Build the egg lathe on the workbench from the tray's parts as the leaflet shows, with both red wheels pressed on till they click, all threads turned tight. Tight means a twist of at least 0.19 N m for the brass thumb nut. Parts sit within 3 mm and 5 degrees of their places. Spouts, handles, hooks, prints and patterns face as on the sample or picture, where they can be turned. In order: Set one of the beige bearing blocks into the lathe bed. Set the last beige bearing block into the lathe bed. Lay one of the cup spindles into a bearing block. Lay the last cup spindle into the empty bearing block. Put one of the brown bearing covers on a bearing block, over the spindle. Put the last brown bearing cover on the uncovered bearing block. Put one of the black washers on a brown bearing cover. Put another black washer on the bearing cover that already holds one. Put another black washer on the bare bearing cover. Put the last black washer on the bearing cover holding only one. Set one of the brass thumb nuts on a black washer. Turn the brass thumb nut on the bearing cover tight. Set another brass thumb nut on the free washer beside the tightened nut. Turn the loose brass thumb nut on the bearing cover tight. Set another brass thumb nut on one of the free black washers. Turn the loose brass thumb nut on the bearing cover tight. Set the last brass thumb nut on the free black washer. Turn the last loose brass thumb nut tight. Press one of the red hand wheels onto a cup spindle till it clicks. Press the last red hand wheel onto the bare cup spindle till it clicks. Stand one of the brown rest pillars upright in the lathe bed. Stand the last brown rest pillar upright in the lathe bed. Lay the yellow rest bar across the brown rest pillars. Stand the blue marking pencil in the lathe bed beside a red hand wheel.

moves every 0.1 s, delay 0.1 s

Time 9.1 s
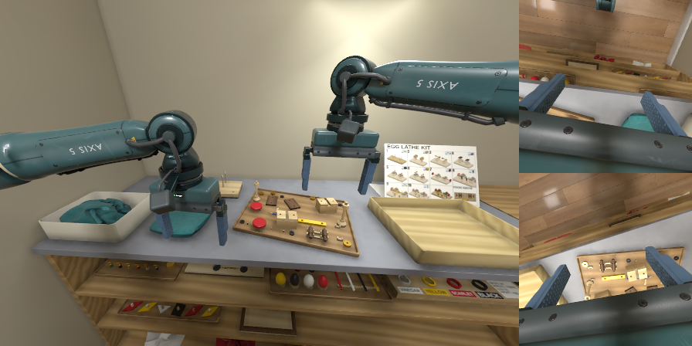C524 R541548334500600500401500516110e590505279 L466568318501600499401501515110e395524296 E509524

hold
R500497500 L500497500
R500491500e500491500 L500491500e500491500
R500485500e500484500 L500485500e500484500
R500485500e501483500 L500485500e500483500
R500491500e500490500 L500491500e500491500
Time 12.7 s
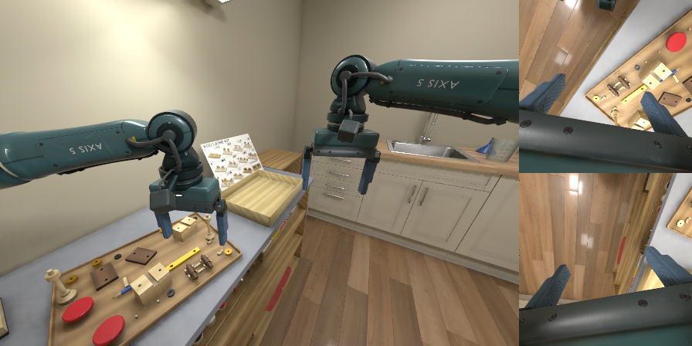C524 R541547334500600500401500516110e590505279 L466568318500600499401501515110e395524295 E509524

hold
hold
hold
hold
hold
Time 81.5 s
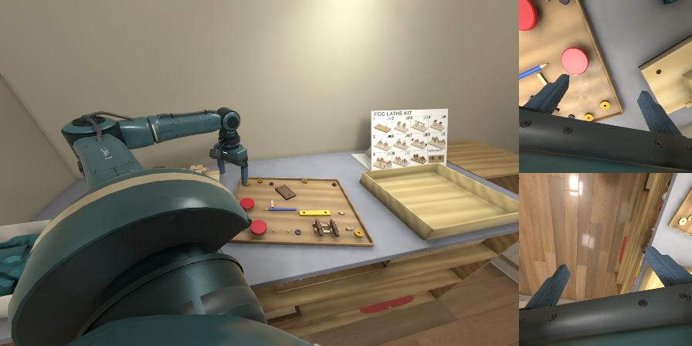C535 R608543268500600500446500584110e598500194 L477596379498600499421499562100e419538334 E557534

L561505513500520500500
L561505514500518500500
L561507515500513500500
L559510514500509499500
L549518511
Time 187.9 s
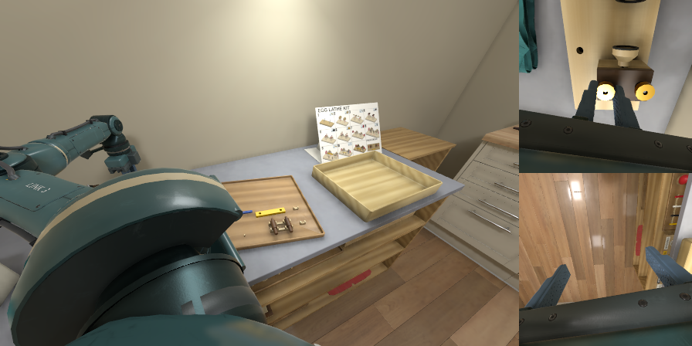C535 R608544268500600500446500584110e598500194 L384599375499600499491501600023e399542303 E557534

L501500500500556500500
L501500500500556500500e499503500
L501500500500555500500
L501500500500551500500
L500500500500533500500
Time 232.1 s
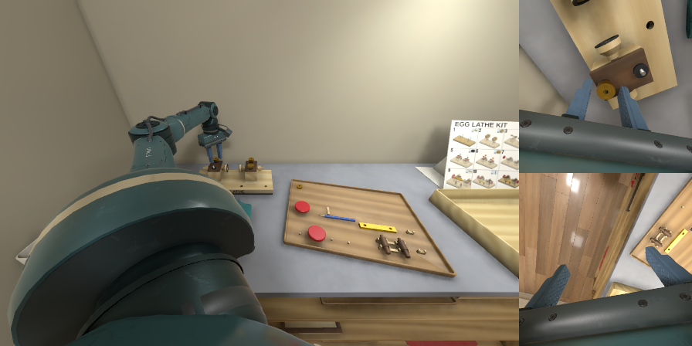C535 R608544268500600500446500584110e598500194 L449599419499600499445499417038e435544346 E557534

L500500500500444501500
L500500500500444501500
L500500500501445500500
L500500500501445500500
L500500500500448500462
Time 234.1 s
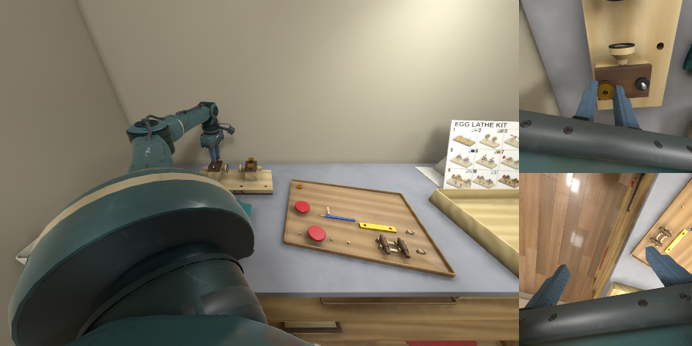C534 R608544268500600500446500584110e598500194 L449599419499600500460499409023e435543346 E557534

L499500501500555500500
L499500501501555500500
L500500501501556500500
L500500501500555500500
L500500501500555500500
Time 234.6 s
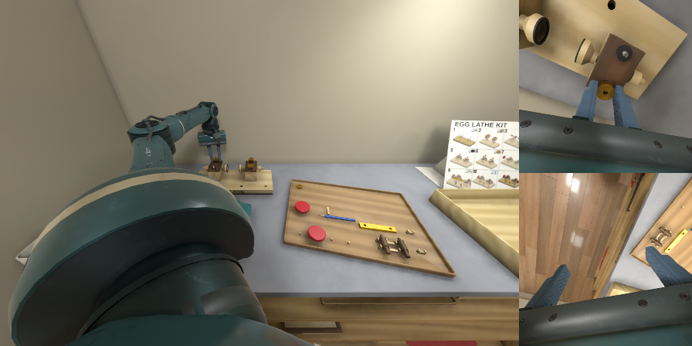C534 R608544268500600500446500584110e598500194 L449599419499600499401499486023e435543346 E557534

L500500501500555500500
L500500501500555500500
L500500501500555500500
L500500501500555500500
L501500501500556500500
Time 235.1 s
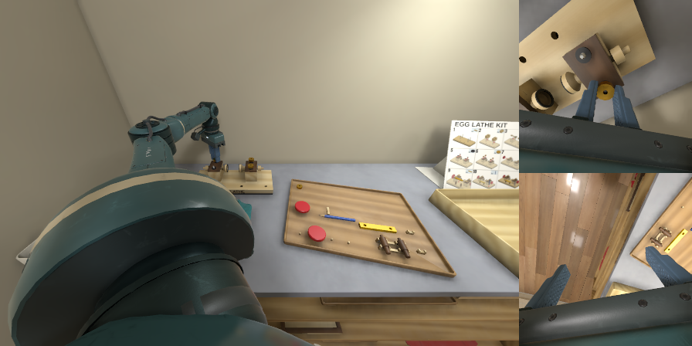C534 R608544268500600500446500584110e598500194 L449599419499600499435500576023e435544346 E557534

L501500501500556500500
L501500501500556500500
L501500501500555500500
L501500500500556500500
L501500500499556500500
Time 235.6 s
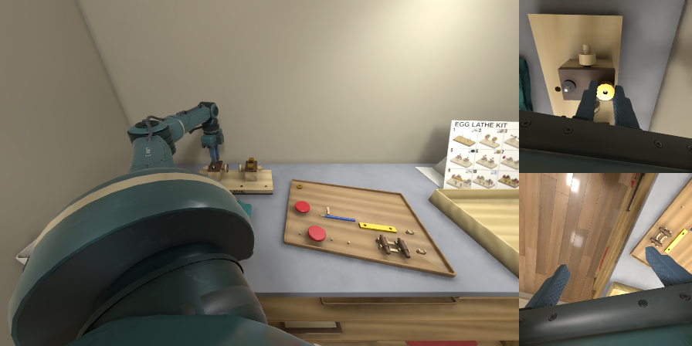C534 R608544268500600500446500584110e598500194 L449600419499600500531501595023e435544346 E557534

L501500500499555500500
L501500500500556500500
L501500500500556500500
L501500500499552500500
L501500500499533500500
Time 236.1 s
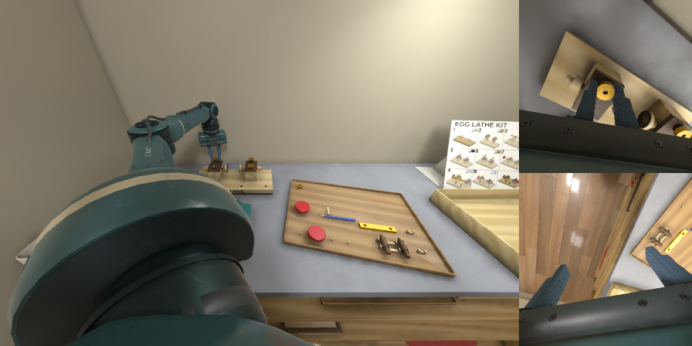C535 R608544268500600500446500584110e598500194 L449600420499600500597501524023e435543346 E557534

L500500500500513500500
hold
hold
L501500500500482500515
L501500500500463500500
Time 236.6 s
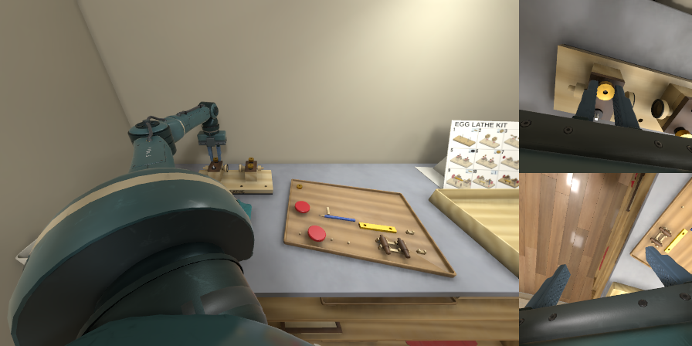C535 R608544268500600500446500584110e598500194 L449600419499600499600501506023e435544346 E557534

L501500500500452500500
L499500500500448500500
L499500500500446500500
L500499500501445500500
L500500500501445500500
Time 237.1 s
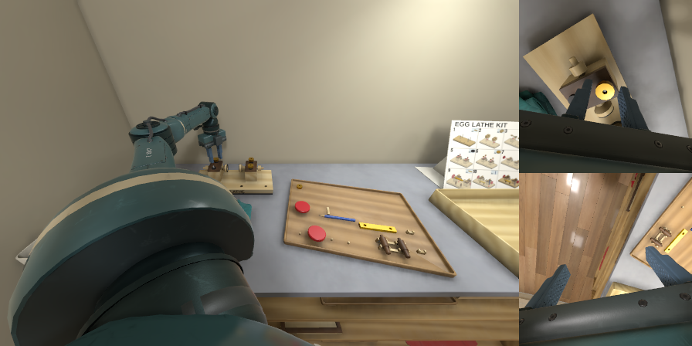C535 R608544268500600500446500584110e598500194 L449600419499600499556501583038e436544346 E557534

L500500500500445500500
L500500500500445500500
L500500500500445500500
L500500500500445500500
L500500499500445500500
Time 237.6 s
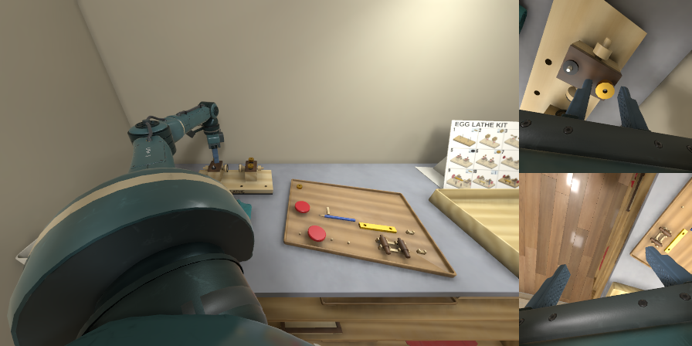C535 R608544268500600500446500584110e598500194 L449599420499600500459500591038e435544346 E557534

L500500500500445500500
L500500500500445500500
L500500500500445500500
L500500500500445500500
L500500500501445500500
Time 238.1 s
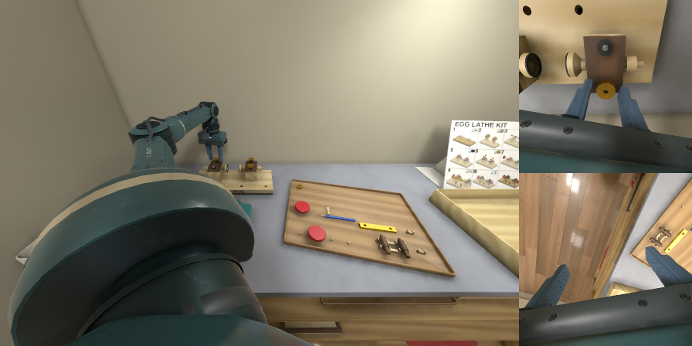C535 R608544268500600500446500584110e598500194 L449599419498600499401499514038e435544346 E557534

L500500500501448500462
L500500500500467500500
hold
hold
L501500500500503499500
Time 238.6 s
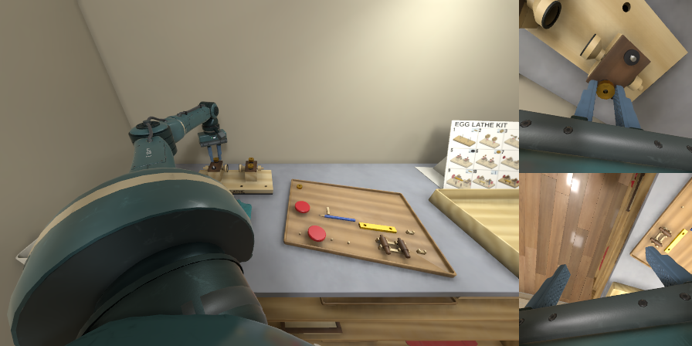C534 R608544268500600500446500584110e598500194 L449599419498600499410498456025e435544346 E557534

L501500500500518499500
L501500500500536500500
L501500500500548500500
L501500500500554500500
L501500500500557500500
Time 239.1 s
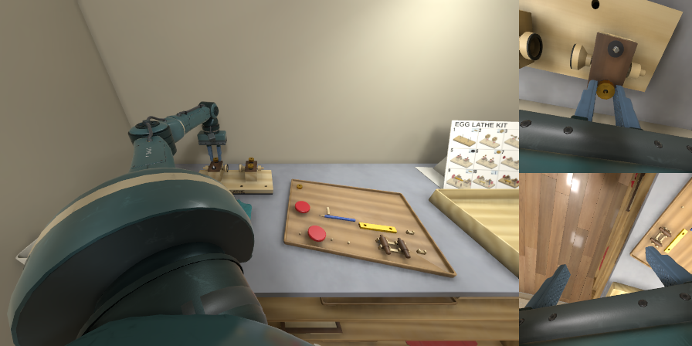C535 R608544268500600500446500584110e598500194 L449599419499600499400499509025e435544346 E557534

L500500500500556500500
L500500500500546500500
L500500500500536500500
L501500500500530500500
L501500500500529500500
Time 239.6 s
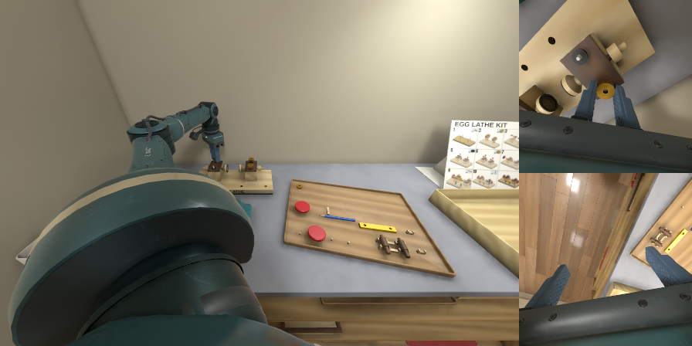C535 R608544268500600500446500584110e598500194 L449599419499600500441500580025e435543346 E557534

L500500500500530500500
L500500500500530500500
L500500500499529500500
L500500500499529500500
L500500500500530500500
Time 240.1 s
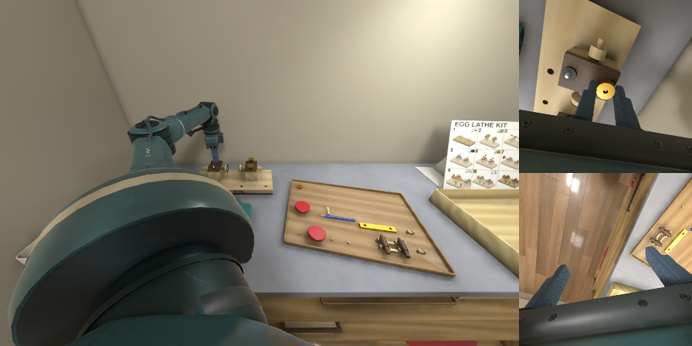C534 R608544268500600500446500584110e598500194 L449599419499600499490501600025e435544346 E557534

L500500500500530500500
L500500500500530500500
L500500501500528500500
L500500501500522500500
L500500501500514500500
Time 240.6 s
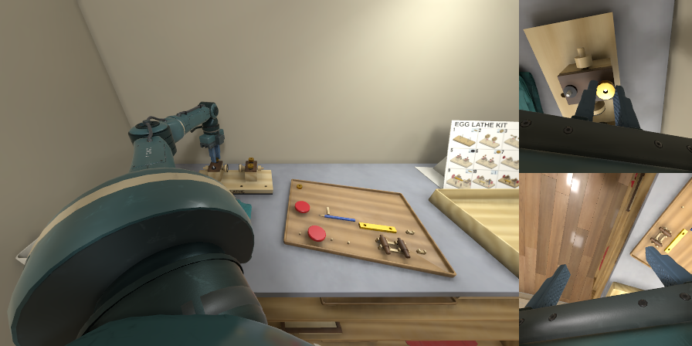C534 R608544268500600500446500584110e598500194 L449599419499600499542501591024e435544346 E557534

L500500501501510500500
L500500501501510500500
L500500501500510500500
L501500500500510500500
L501500500500511500500
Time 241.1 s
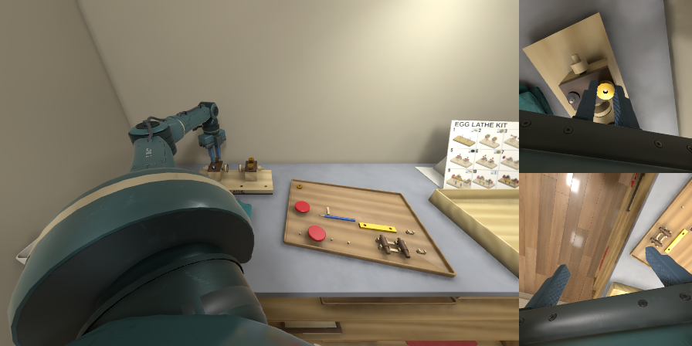C534 R608544268500600500446500584110e598500194 L449599419499600499558501581023e435544346 E557534

L500500500500499500500
hold
hold
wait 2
L500500500500503500500
L500500500500508500500
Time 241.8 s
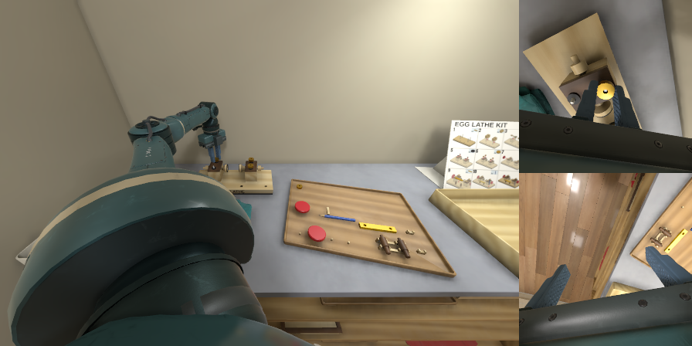C535 R608544268500600500446500584110e598500194 L449599419499600499560501580023e435544346 E557534

L500500500500511500500
L500500500500510500500
L500500500500507500500
hold
hold
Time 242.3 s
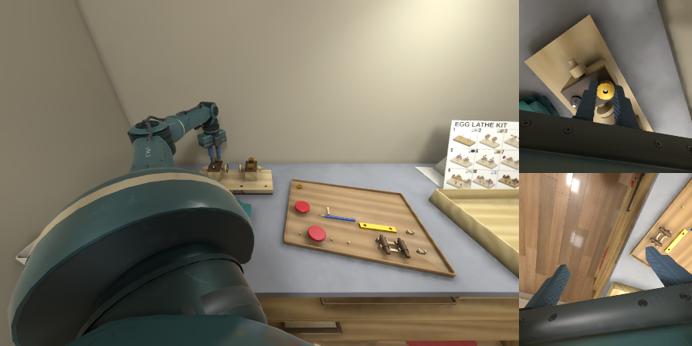C535 R608544268500600500446500584110e598500194 L449599419499600499569501572023e435544346 E557534

L500500500500501500513
hold
hold
hold
hold
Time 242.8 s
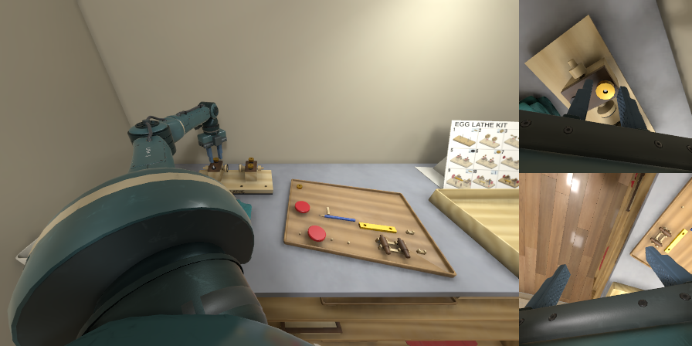C535 R608544268500600500446500584110e598500194 L449599419499600499570501571036e435544346 E557534

hold
L500488500
L504477499
L520472496500499500500
L537474492500496500500
L550479489500491500500
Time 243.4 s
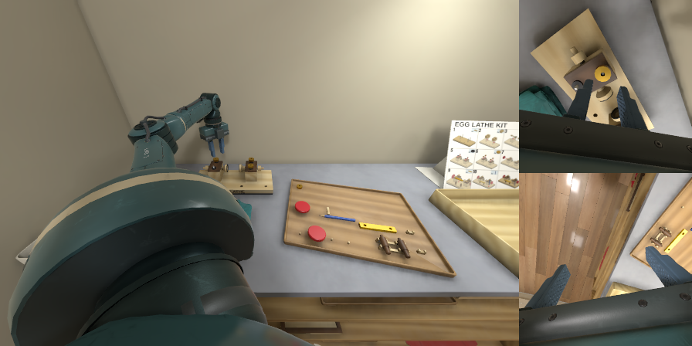C534 R608544268500600500446500584110e598500194 L455590418499600499569501572036e436544347 E557534

L557485486500486500504
L561489486500482500500
L562490486499481500500
L562492486499480499500
L562493486500480499500e535505510
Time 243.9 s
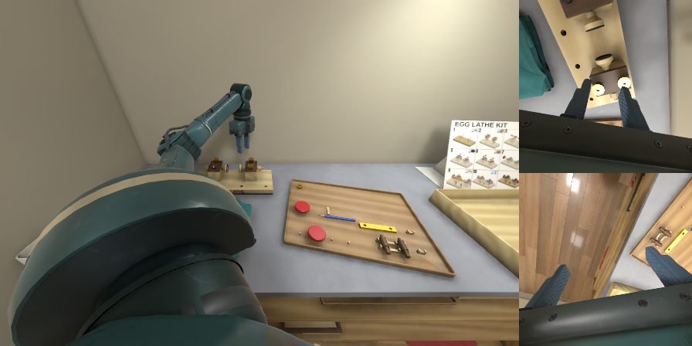C535 R608544268500600500446500584110e598500194 L485583411499600499546501589040e447552351 E557534

L561494486500481500500e534498508
L561495486500481500500e536495507
L562498486500481500500e538495505
L562501486500480499500e541498503
L560508486500480499500e544504500
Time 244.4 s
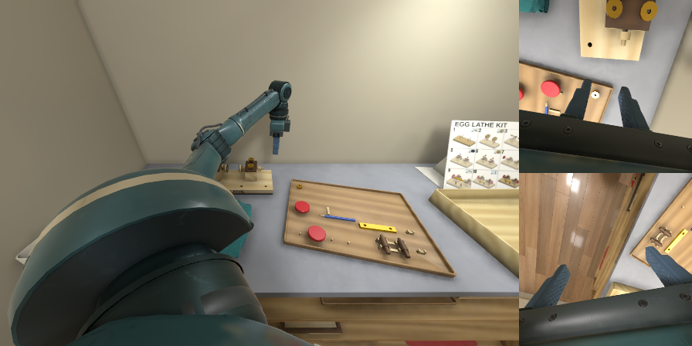C535 R608544268500600500446500584110e598500194 L518581404498600499512501599040e467552355 E557534

L557517487500481500500e542507496
L546533489500485500500
L532546493500489500500
L516551497500493499500
L505547499
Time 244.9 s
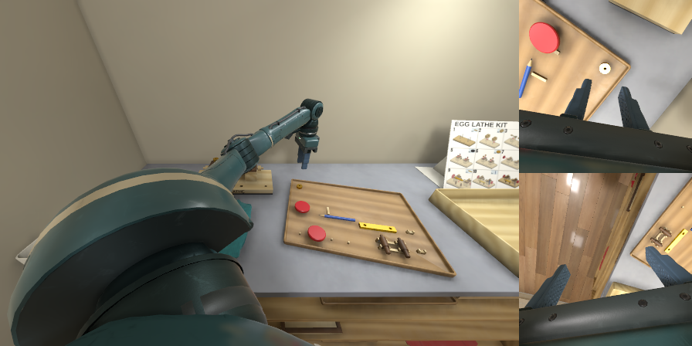C535 R608544268500600500446500584110e598500194 L542597398498600499484501599040e486557353 E557534

L499537500
L499527500
L500514500
L500505500
hold
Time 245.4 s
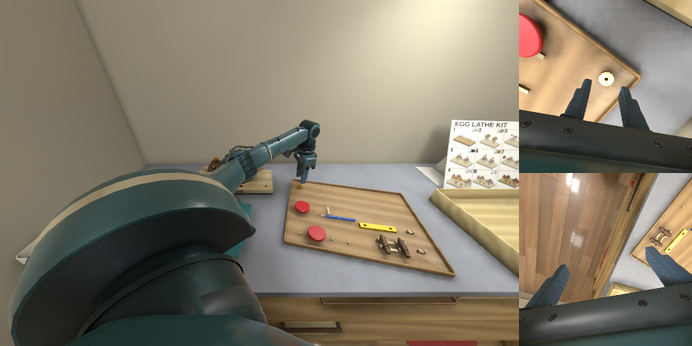C535 R608544268500600500446500584110e598500194 L542612398499600499483501599040e485565352 E557534

hold
L500506501
L500513501500500501500
L500518500
L500518500
L500517500
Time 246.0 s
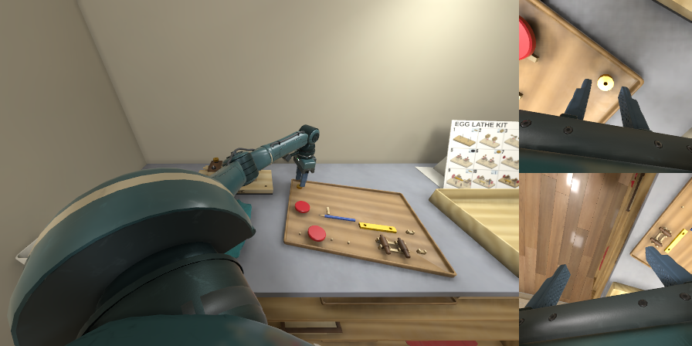C535 R608544268500600500446500584110e598500194 L542617399499600499483500599040e486566351 E557534

L500513501
L500509500
L500505500
L500502500
hold
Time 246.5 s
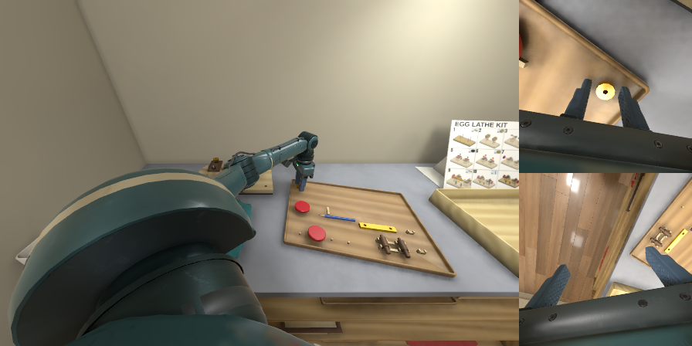C535 R608544268500600500446500584110e598500194 L542622399499600499483500599040e486569350 E557534

L500500500500500500460
hold
hold
hold
hold
hold
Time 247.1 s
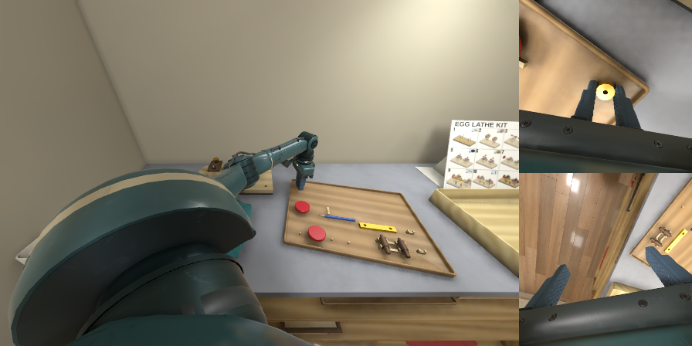C535 R608544268500600500446500584110e598500194 L542622399499600499483500599025e486569350 E557534

L500499500
L500496500
L500491500
L500484500
L500480500
L500480500
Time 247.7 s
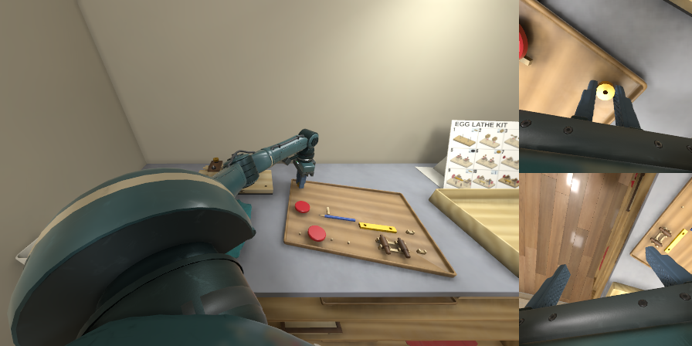C535 R608544268500600500446500584110e598500194 L542619399499600499483500599025e486567351 E557534

L500483500
L500490500
hold
hold
L500488500
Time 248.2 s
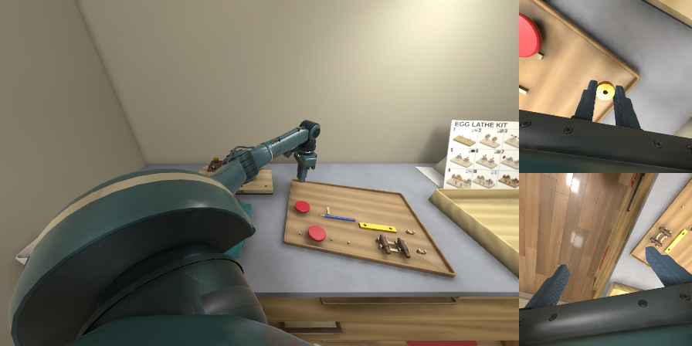C535 R608544268500600500446500584110e598500194 L542612399499600499483500599025e486565351 E557534

L497477499500499500500
L484470496500494500500
L471471492500488500500e466493506
L464478491500478500500e459495504
L464486490499469500500
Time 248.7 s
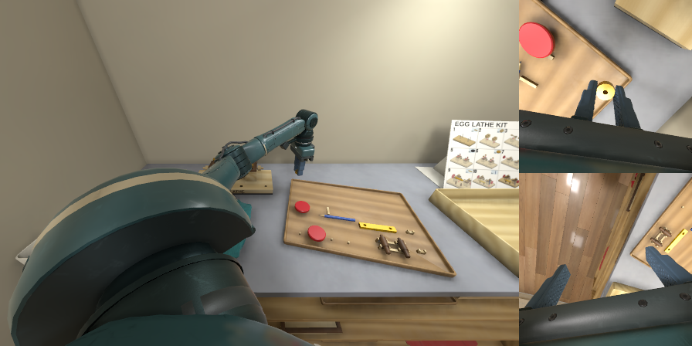C535 R608544268500600500446500584110e598500194 L536601397499600500475500597025e479562353 E557534

L466492490499465500500
L467494490499464501500
L467494491500464501500
L467494492500464500500
L467495493500464500500
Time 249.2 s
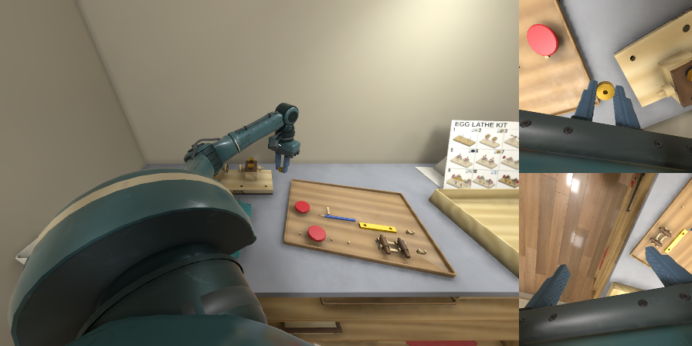C535 R608544268500600500446500584110e598500194 L518595392498600500424499564025e459561352 E557534

L467495494499464500500
L467494496500464500500
L466494498500464500500
L467494500500465500500
L467494502500464500500
